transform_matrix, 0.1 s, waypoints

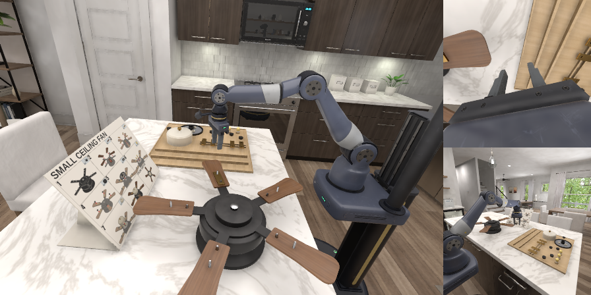R 661 -24 164, 0 -6 -100, 47 -88 5, 46. Base. Camera 639 844 614, 0 -88 -47, -100 -4 7
matrix: 0.880 0.475 0.000 0.661 0.474 -0.879 -0.059 -0.024 -0.028 0.051 -0.998 0.164; gripper: 0.046
base: 0.000 0.000 0.000

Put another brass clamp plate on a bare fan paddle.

matrix: 0.969 0.249 -0.001 0.667 0.248 -0.966 -0.073 -0.057 -0.019 0.070 -0.997 0.155
